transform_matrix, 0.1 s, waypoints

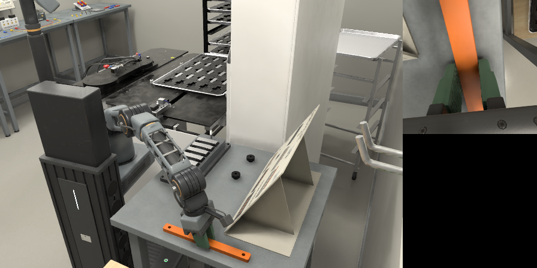R -318 -544 917, -3 -23 -97, -99 10 0, 24. Base. Camera -981 -821 1660, 80 34 -49, 37 -93 -3
matrix: -0.100 -0.995 -0.026 -0.318 -0.968 0.104 -0.228 -0.544 0.230 0.003 -0.973 0.917; gripper: 0.024
base: 0.000 0.000 0.000

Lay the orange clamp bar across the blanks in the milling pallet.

matrix: -0.102 -0.994 -0.026 -0.318 -0.968 0.105 -0.229 -0.544 0.230 0.002 -0.973 0.927; gripper: 0.010
base: 0.001 0.000 0.000
